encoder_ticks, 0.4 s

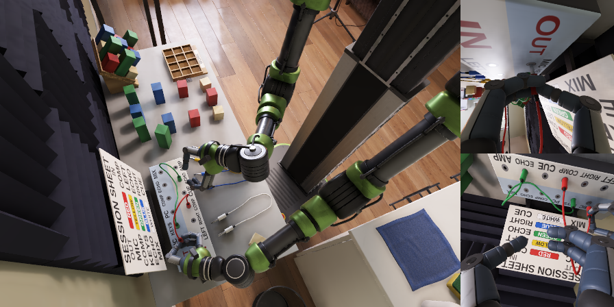R joints -34 8 104 -69 -105 -63, 562 -106 994, 63 -25 -74, 10 97 -24, 28, tips 0 -23 130, 12 22 131, -12 22 131. L joints -3 24 55 71 -40 151, 679 17 857, 6 -78 -62, 98 -7 19, 0, tips 0 7 127, 12 3 128, -12 -14 132. Torso joints 673. Base. Camera 679 177 1747, -32 -32 -89, -80 60 7
1656,2138,3233,1258,851,1326,28,0,-23,130,12,22,131,-12,22,131,2016,2318,2675,2856,1592,3771,0,0,7,127,12,3,128,-12,-14,132,673,0,0,2048

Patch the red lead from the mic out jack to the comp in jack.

1657,2141,3229,1259,852,1326,28,0,-22,129,12,22,130,-12,21,131,2016,2342,2599,2914,1606,3694,0,0,-7,115,12,12,121,-12,5,121,673,0,0,2048
